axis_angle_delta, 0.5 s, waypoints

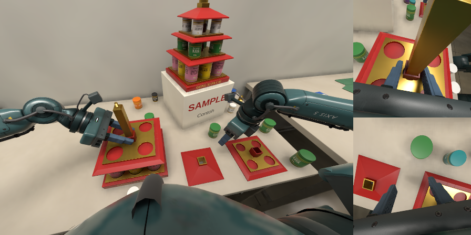R 346 -254 829, 16 10 -98, 52 -85 0, 67. L 381 101 873, 1 -77 -64, -100 -1 0, 40. Base. Head -10 44. Camera 110 -14 1195, 71 -12 -69, -17 -99 0

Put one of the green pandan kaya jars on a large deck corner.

right position: 3.9 -15.1 2.1; rotation: 0.39 -0.55 0.74 10.2
left position: 0.2 1.3 14.3; rotation: 0.53 0.03 0.84 2.9
base: 0.0 0.0 0.0
